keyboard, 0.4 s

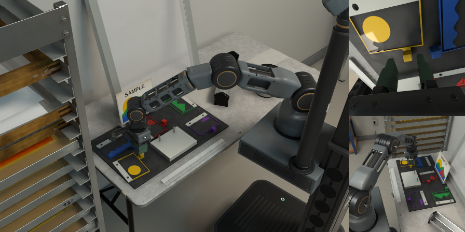R -124 1136 1142, 1 100 0, -58 1 81, 36. Base. Camera 1206, 1 65 76, 100 -1 0

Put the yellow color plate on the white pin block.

> f27
